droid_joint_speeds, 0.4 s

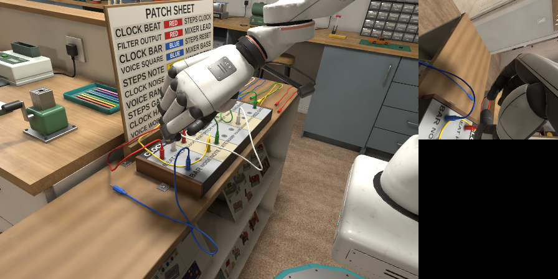R joints -8 -9 141 -89 -34 39, 511 176 135, 52 -2 -85, 18 98 8, 9, tips 24 45 154, 25 89 156, 9 62 106, -14 57 94, -30 55 85. Torso joints 459. Base. Camera 234 579 421, 40 -76 -51, -87 -50 6

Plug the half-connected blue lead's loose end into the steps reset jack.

[-0.24, -0.01, -0.02, 0.07, 0.56, 0.45, 0.93, 0.000, 0.000, 0.000, 0.000, 0.000, 0.000, 0.000, 0.000, 0.000, 0.000, 0.000, 0.000, 0.000, 0.000, 0.000, 0.000, 0.000, 0.000, 0.000]
